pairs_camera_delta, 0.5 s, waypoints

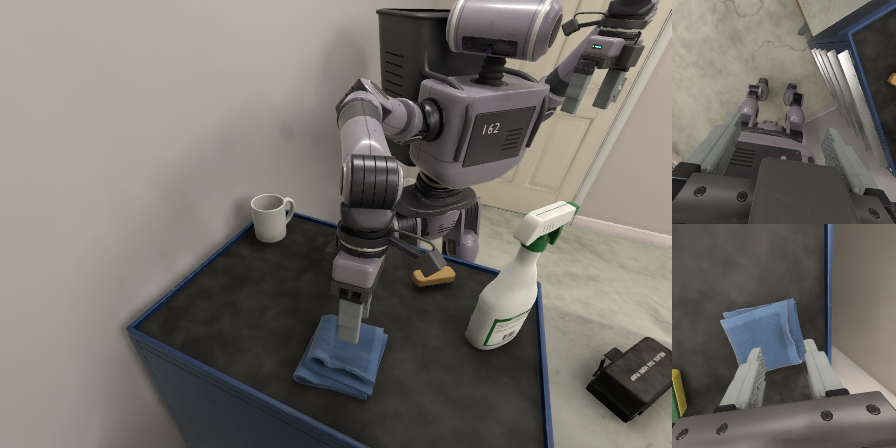R 26 138 477, -7 90 44, -33 39 -86, 44. L 520 -249 690, -3 82 58, -91 22 -36, 94. Camera 1467, 3 -82 -58

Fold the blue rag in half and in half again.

R: position x=+0 y=-5 z=-3 | L: position x=+0 y=-5 z=-3
